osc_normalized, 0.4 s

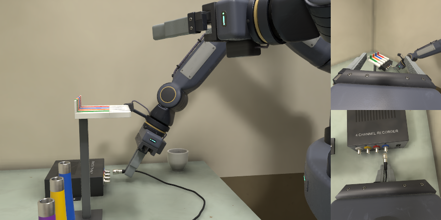R 602 47 28, 43 28 -86, 55 -84 0, 8. L 348 297 351, 93 -37 -7, -37 -93 3, 110. Camera 163 801 302, 40 -91 -13, -91 -41 0

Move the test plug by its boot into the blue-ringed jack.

[0.021, -0.001, 0.000, 0.000, 0.000, 0.000, 1.00, 0.000, 0.000, 0.000, 0.000, 0.000, 0.000, -1.00]
